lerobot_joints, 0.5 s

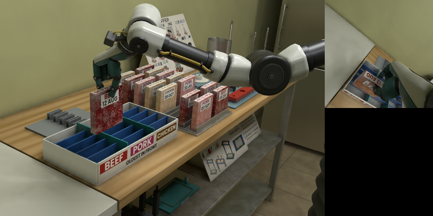R joints 61 -11 48 -27 -79 36, 703 -176 252, -1 0 -100, 87 -50 -1, 8, tips 15 31 124, 15 63 125, 7 45 62, -10 42 56, -22 42 51. Torso joints 448. Base. Camera 487 824 638, 6 -92 -39, -99 -9 6
{"j1.pos": 61.0, "j2.pos": -10.7, "j3.pos": 47.7, "j4.pos": -27.1, "j5.pos": -79.1, "j6.pos": 35.7, "grip.pos": 8, "thumb_x.pos": 14.8, "thumb_y.pos": 30.7, "thumb_z.pos": 124.2, "index_x.pos": 15.3, "index_y.pos": 62.5, "index_z.pos": 125.3, "middle_x.pos": 6.7, "middle_y.pos": 44.9, "middle_z.pos": 62.3, "ring_x.pos": -9.9, "ring_y.pos": 42.0, "ring_z.pos": 56.2, "little_x.pos": -21.7, "little_y.pos": 41.8, "little_z.pos": 50.6, "t1.pos": 448.0, "forward.pos": 0.0, "left.pos": 0.0, "turn_left.pos": 0.0}

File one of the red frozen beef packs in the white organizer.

{"j1.pos": 59.5, "j2.pos": -10.7, "j3.pos": 46.8, "j4.pos": -27.6, "j5.pos": -77.1, "j6.pos": 37.1, "grip.pos": 0, "thumb_x.pos": 16.8, "thumb_y.pos": 44.2, "thumb_z.pos": 120.5, "index_x.pos": 17.4, "index_y.pos": 49.2, "index_z.pos": 121.1, "middle_x.pos": 6.6, "middle_y.pos": 45.0, "middle_z.pos": 62.3, "ring_x.pos": -10.0, "ring_y.pos": 42.2, "ring_z.pos": 56.0, "little_x.pos": -21.4, "little_y.pos": 41.8, "little_z.pos": 50.5, "t1.pos": 448.0, "forward.pos": 0.0, "left.pos": 0.0, "turn_left.pos": 0.0}
